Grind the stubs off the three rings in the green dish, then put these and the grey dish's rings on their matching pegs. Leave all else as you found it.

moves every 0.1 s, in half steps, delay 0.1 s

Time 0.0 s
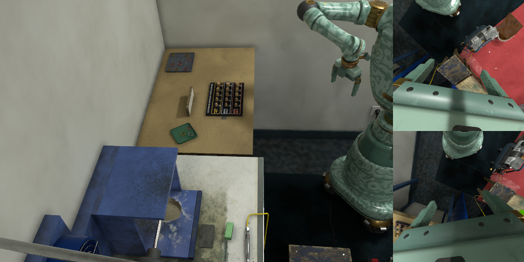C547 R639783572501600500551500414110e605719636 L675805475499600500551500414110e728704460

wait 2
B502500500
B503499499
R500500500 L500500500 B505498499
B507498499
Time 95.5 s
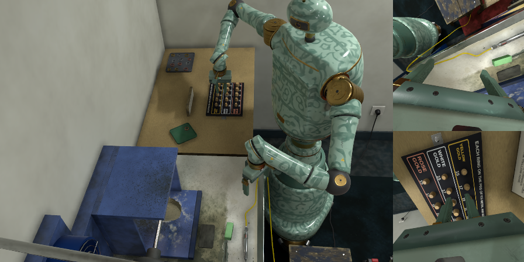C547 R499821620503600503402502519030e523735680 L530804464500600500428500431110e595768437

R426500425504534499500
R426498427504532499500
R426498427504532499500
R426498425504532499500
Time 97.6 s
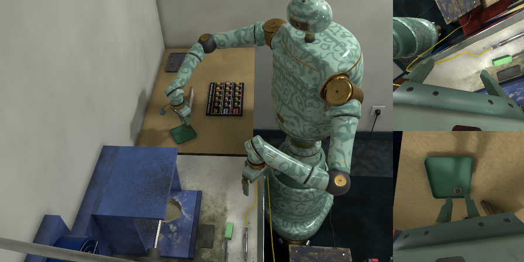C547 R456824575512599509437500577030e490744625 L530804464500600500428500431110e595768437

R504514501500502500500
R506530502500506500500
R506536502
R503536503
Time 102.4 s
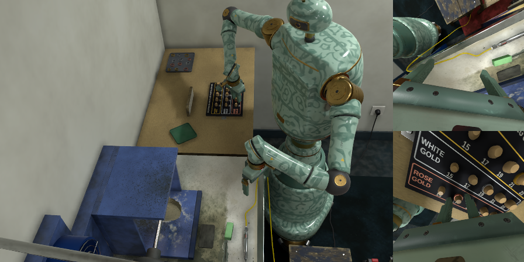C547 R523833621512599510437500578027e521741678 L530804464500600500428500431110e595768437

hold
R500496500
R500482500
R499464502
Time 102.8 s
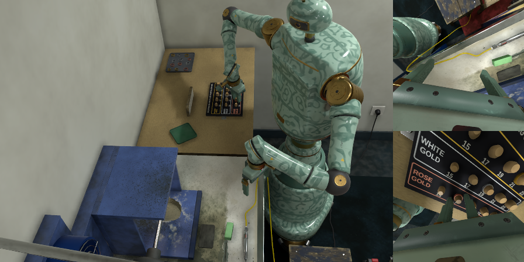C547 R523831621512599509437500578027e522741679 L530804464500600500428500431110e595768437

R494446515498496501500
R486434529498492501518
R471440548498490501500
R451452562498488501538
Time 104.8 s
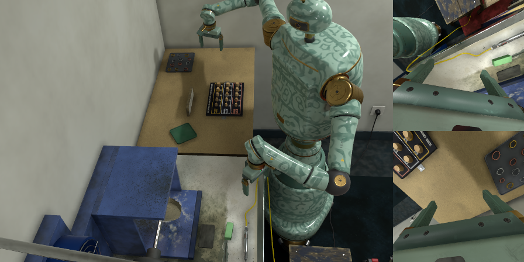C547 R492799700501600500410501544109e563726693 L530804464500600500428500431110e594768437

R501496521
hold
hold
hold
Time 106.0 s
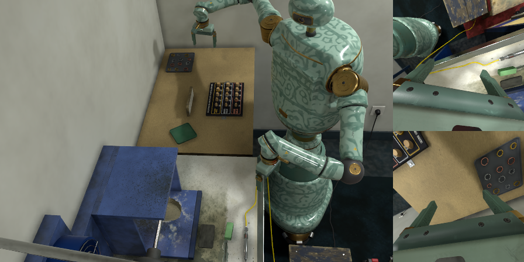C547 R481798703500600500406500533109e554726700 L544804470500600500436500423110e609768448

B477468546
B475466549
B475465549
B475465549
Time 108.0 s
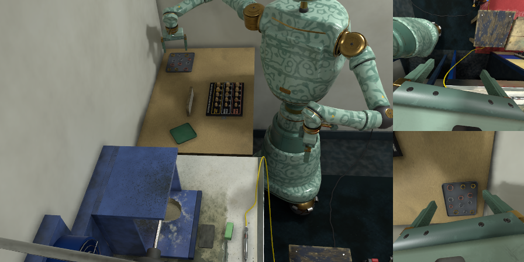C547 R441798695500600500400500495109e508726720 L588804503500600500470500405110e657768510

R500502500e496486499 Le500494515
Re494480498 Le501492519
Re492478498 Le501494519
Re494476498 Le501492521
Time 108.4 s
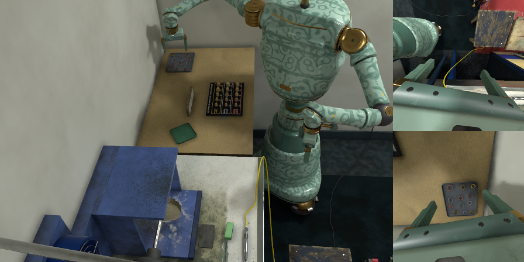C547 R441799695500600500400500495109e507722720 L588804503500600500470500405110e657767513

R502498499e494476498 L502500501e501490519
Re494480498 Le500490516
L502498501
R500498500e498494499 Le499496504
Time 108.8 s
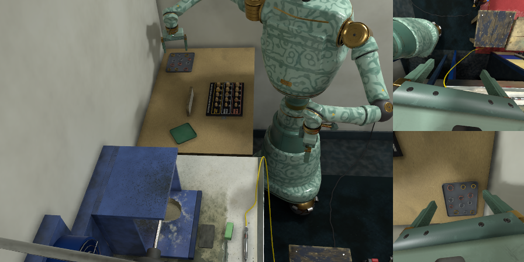C547 R442799695500600500400500495109e505718720 L588804503500600500470500405110e657765517

hold
L500498500
hold
hold
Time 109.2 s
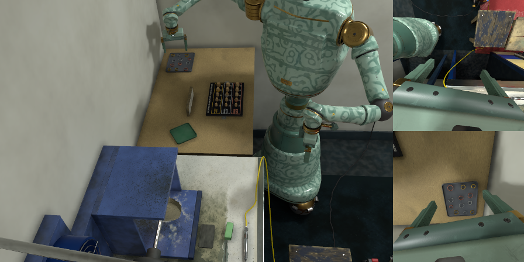C547 R442798695500600500400500495109e505718720 L588804503500600500470500405110e657765517

R497516503500500500460
R496536507500500500460
R493558511500500500460
R490574516500500500460
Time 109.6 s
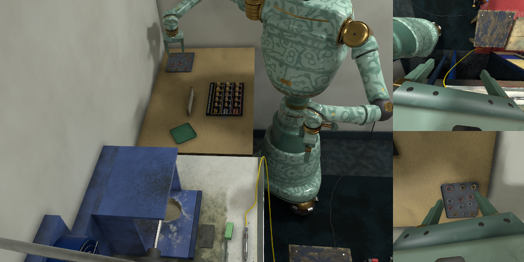C547 R441806696500600500400500495065e502719718 L588804503500600500470500405110e657765517

R490578516498500499465
R490574516
R490556514 L500500500
R493536511
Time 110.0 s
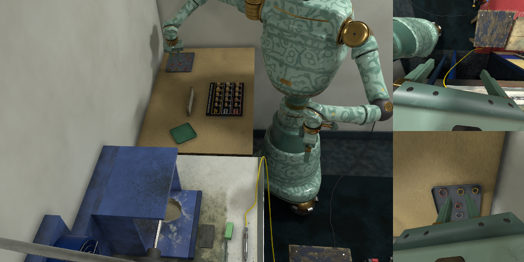C547 R438822700500600500400500495030e495723711 L588804503500600500470500405110e657765517

R497518505
hold
hold
hold
hold
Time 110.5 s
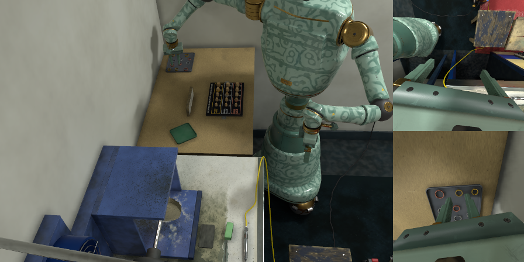C547 R437825700500600500400500495030e493723709 L588804503500600500470500405110e657765517

hold
hold
R499514502500504500500e485496486
R499528502500510500500e474498475
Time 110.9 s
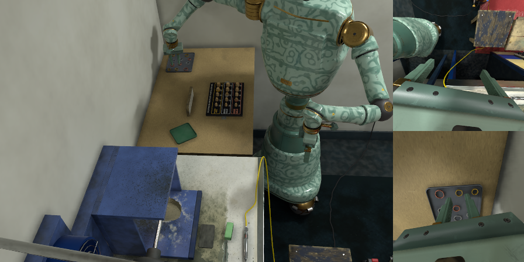C547 R437825700500600500400500496030e492723708 L588804503500600500470500405110e657765517

R499534502500510500500
R499536502500506500500
R499532502
R502524501
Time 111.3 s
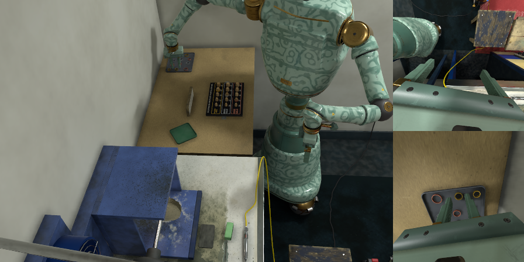C547 R437833701500600500400500501030e487725701 L588804503500600500470500405110e657765517

R502514501
hold
hold
R500498500500500500470
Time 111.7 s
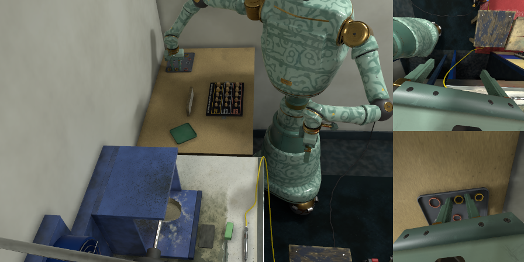C547 R437836701500600500400500501030e486726700 L588804503500600500470500405110e657765517

hold
hold
hold
R500496500
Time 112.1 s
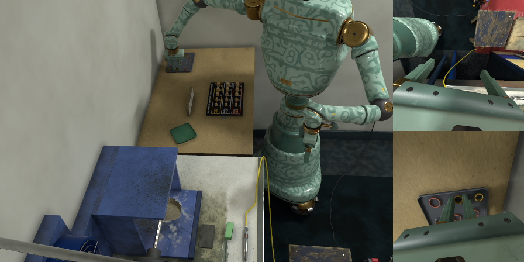C547 R437835701500600500400500501020e486726700 L588804503500600500470500405110e657765517

R500482500
R503464495
R515448483e533472542 Le500500500
R527440466
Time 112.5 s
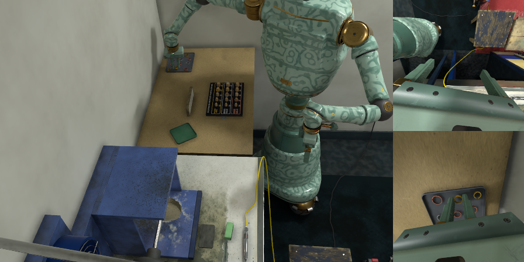C547 R439828699500600500400500501020e490722706 L588804503500600500470500405110e657765517

R541456445
R553482425500502500500
R558496418
R561500415
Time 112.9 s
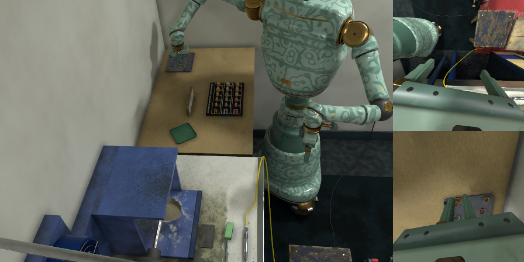C547 R450823684500600500400500502020e495717712 L588804503500600500470500405110e657765517

R563500417
R562500419
R561500417
R559500416500500500500
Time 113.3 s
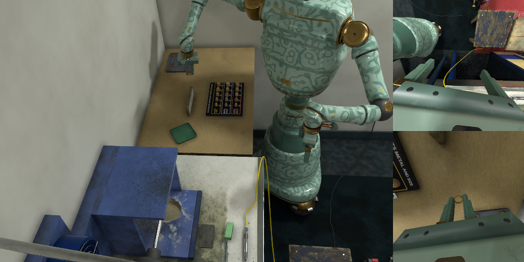C547 R464823666500600500400500502020e493717710 L588804503500600500470500405110e657765517

R558500418
R560500419
R560500419
R560500419498502499500
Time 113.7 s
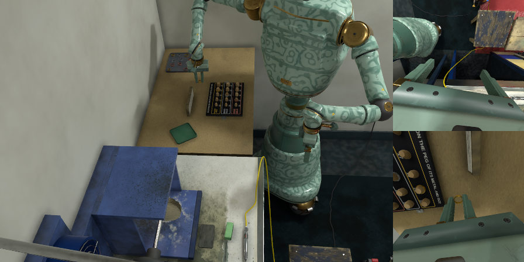C547 R477823648500600500400500502020e488722703 L588804503500600500470500405110e657765517

R561498417
R558500418e464530441
R554504425e465528435
R548506434e470526434
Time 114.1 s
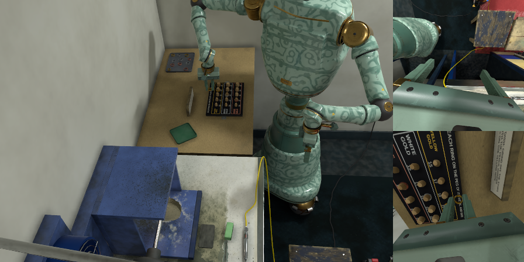C547 R490823630500600500400500503020e480728691 L588804503500600500470500405110e657765517

R537514454e481528447
R520520472e489522464
R509514488
hold
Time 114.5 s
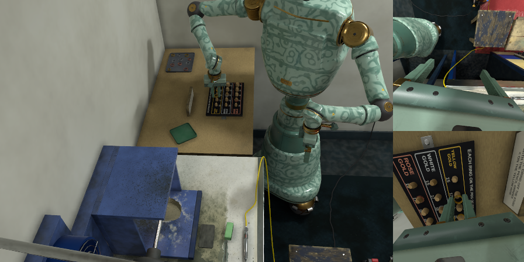C547 R496826623500600500400500503020e477732683 L588804503500600500470500405110e657765517

hold
hold
hold
hold
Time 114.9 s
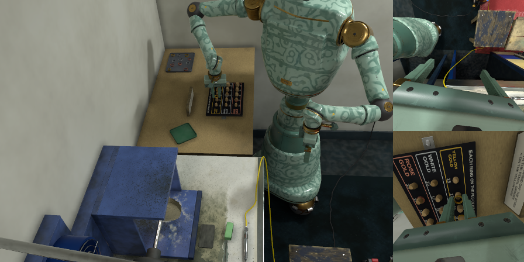C547 R496826623500600500400500503020e477733682 L588804503500600500470500405110e657765517

hold
R501512502
R503524503
R501528502
R499526502500500500510
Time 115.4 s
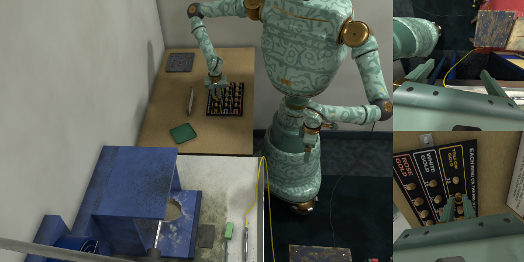C547 R496830623500600500400500503020e477735681 L588804503500600500470500405110e657765517

R502516501500500500507
hold
hold
R499498502
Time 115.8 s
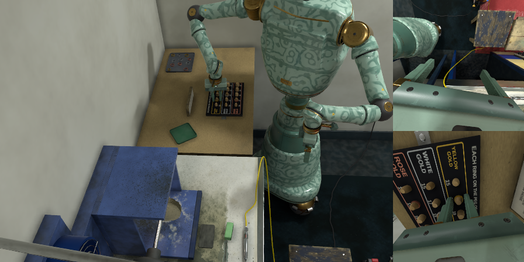C547 R497833623501600500400501503027e477736680 L588804503500600500470500405110e657765517

hold
R500496500
R500482500
R499462504
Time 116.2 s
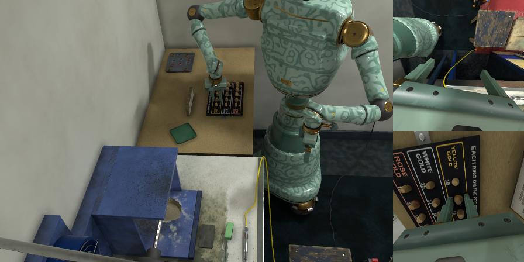C547 R496832624501600500400501503027e477735681 L588804503500600500470500405110e657765517

R491446520
R477442542
R459462562
R443486578
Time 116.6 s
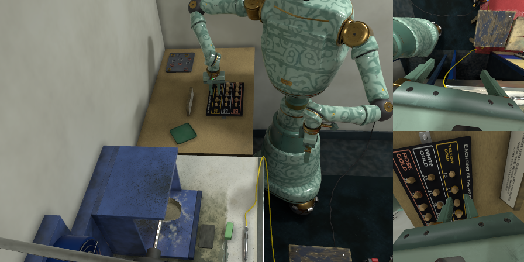C547 R494822628500600500400500503027e480729689 L588804503500600500470500405110e657765517

R435498584
R435500584
R437500585
R439500585
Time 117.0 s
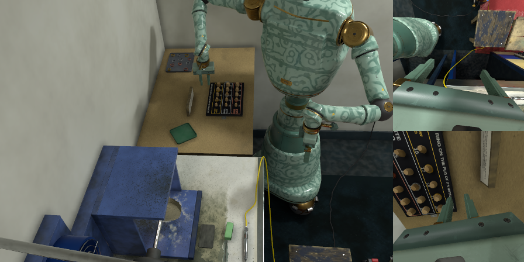C547 R478821648501600499400501503027e490720706 L588804503500600500470500405110e657765517

R441500586e529484532
R443500586e528488528
R448498590e525488523
R457498594502500501503e524488521
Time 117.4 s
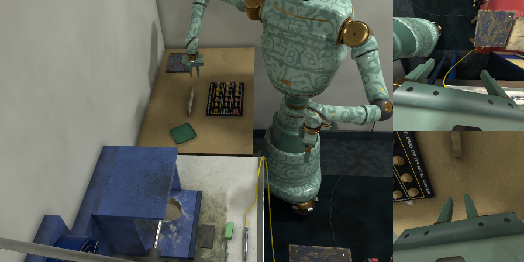C547 R464821667500600499400500503027e496717713 L588804503500600500470500405110e657765517

R466500599e524492521
R475500603
R484500603500500500500
R490500603500500500503
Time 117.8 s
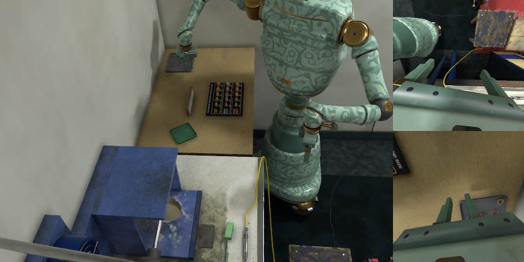C547 R457821689500600500400500503030e502714717 L588804503500600500470500405110e657765517

R494498604
R494498604500500500503e525504517
R494500604
R494502604
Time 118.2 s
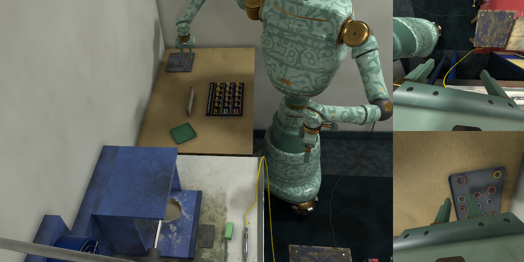C547 R455820709500600500400500504036e506714720 L588804503500600500470500405110e657765517

R495504598
R495508583
R495516561
R495522536
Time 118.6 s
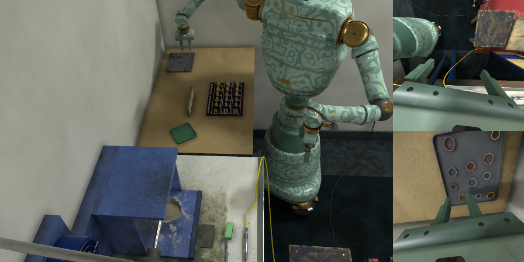C547 R453821730500600500400500504036e507718721 L588804503500600500470500405110e657765517

R496514515
hold
hold
hold
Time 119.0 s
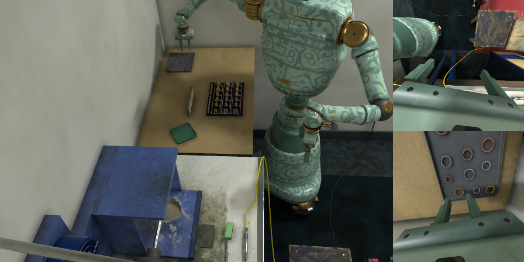C547 R452824735500600500400500503036e505721720 L588804503500600500470500405110e657765517

hold
hold
R500500500
hold
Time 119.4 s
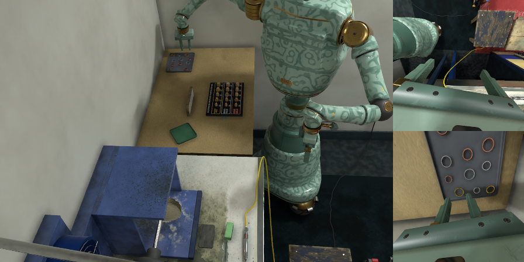C547 R452824735500600500400500503036e505721720 L588804503500600500470500405110e657765517

hold
hold
hold
hold
R500516500
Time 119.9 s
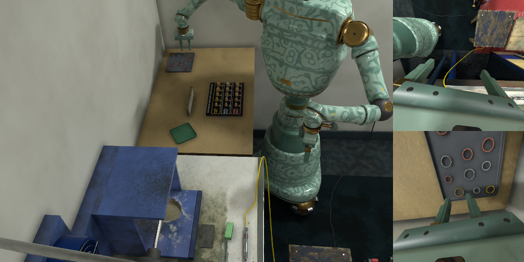C547 R452824735500600500400500503036e505721720 L588804503500600500470500405110e657765517

R498528499e494532492
R494522500498498499500e525552508
R500522500e549580519
R504526499500502500500e543574509
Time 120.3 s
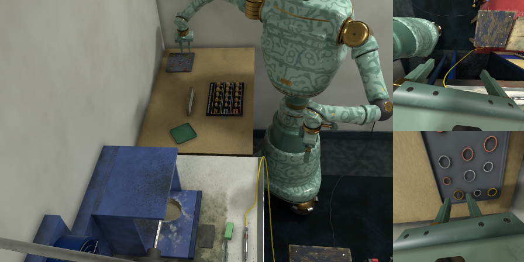C547 R451828735500600500400500502036e506728720 L588804503500600500470500405110e657765517

R501524498e521554497
R498522499e510546492
R501524498e511546490
R501516498e506528493
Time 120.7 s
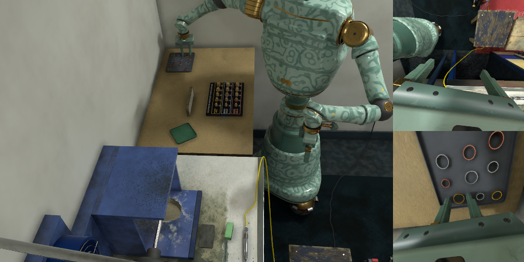C547 R451834735500600500400500503036e513744720 L588804503500600500470500405110e657765517

Re499510498
R502506501501500498464
hold
hold
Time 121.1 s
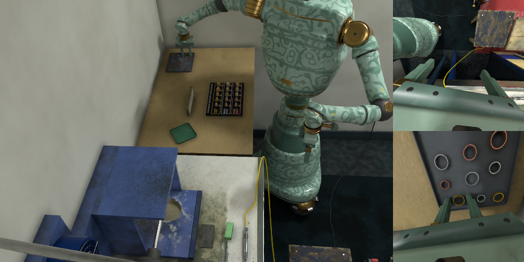C547 R451835735500600500400500503026e513745720 L588804503500600500470500405110e657765517

hold
R502496501
R502478499
R505454489
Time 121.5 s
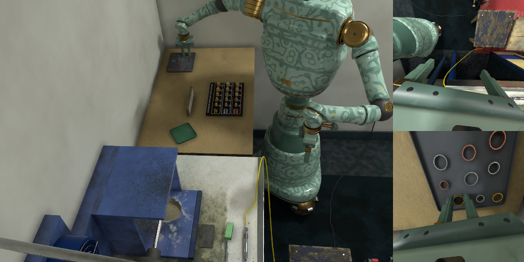C547 R452834735500600500400500504026e514743721 L588804503500600500470500405110e657765517

R514434471e536456530
R516442444
R515470419500502500500
R513492400
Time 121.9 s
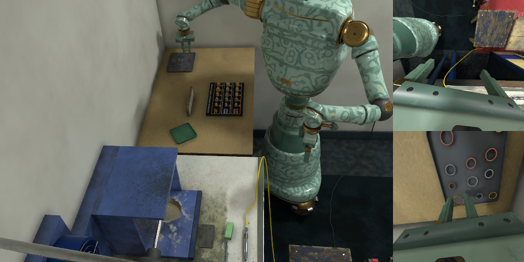C547 R455823726500600500400500504026e520735726 L588804503500600500470500405110e657765517

R513498394e502500501
R516498397
R520498398
R528500400499502502500e491504496
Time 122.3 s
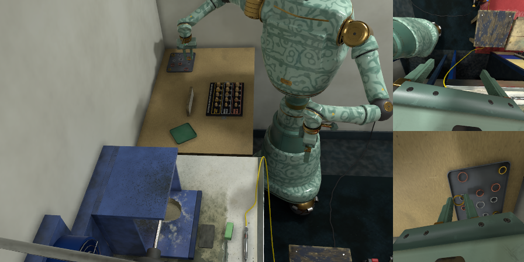C547 R458822703500600501400500504026e519735725 L588804503500600500470500405110e657765517

R538500402e495506497
R548498409e497506497
R559498416
R565498424e486488496
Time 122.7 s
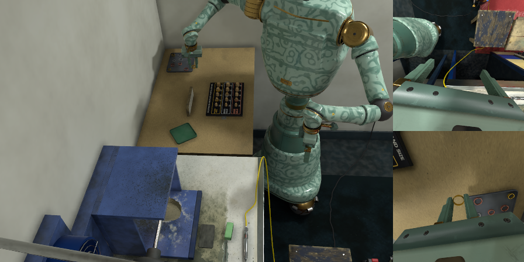C547 R466823685499600501400499505026e518736725 L588804503500600500470500405110e657765517

R574498428498502499500e474466495
R579498434e462460488
R581500436e453464482
R576502437e440472468
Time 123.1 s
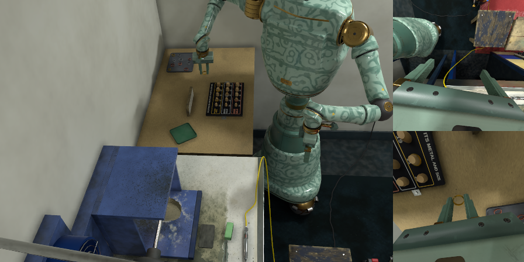C547 R485822667499600501400499506026e510728722 L588804503500600500470500405110e657765517

R571502442e429474455
R556510452e429482448
R533520467498502499500e439490449
R517518482
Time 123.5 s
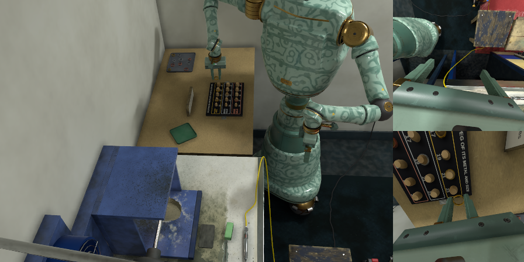C547 R499824656500600500400500506026e495724711 L588804503500600500470500405110e657765517

R506508493
hold
hold
hold
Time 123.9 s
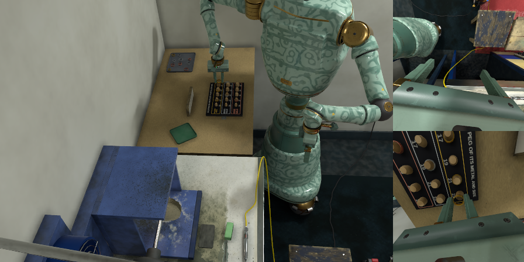C547 R500826654500600500400500507026e493724709 L588804503500600500470500405110e657765517

hold
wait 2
R498508501
R496516501
R496520499
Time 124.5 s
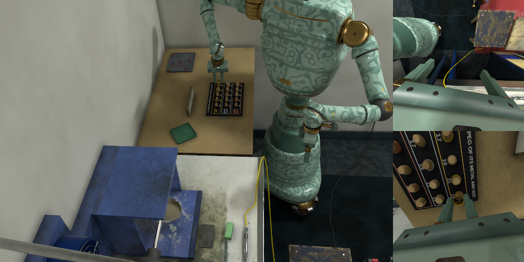C547 R500828654500600500400500507026e491724707 L588804503500600500470500405110e657765517

R500520500
R500518500
R500516500500500500510
R500510500500500500507
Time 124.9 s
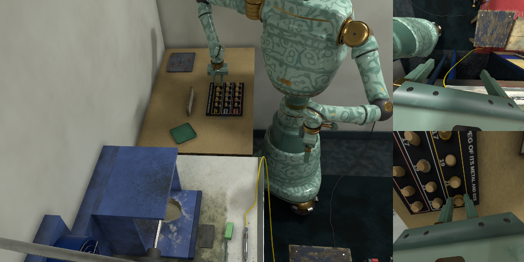C547 R499832654500600500400500507027e488725703 L588804503500600500470500405110e657765517

hold
hold
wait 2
R500496500
R499482502
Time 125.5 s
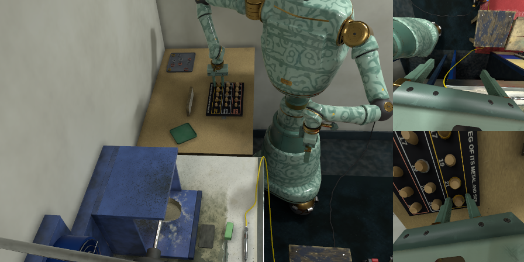C547 R499833654500600500400500507033e488725703 L588804503500600500470500405110e657765517

R498464506500504500500e524488533
R485448517500514500500e541474548 Le500498500
R469442533500524500500e552464555 Le499500498
R444462549502530501500e548464546
